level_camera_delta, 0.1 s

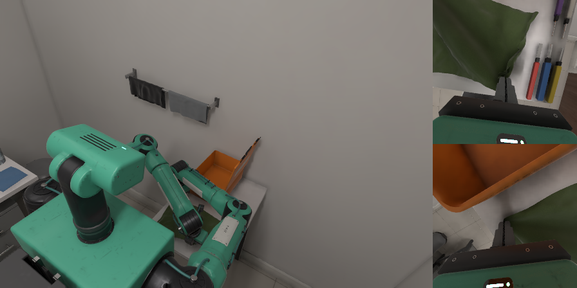R -83 1041 871, 2 100 5, 67 2 -74, 2. L 15 1007 610, 13 96 23, 88 0 -48, 2. Base. Camera 1063, 6 61 79, 99 -10 0

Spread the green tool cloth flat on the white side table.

R500500500500500500501 L501502497500500500501 B500500500
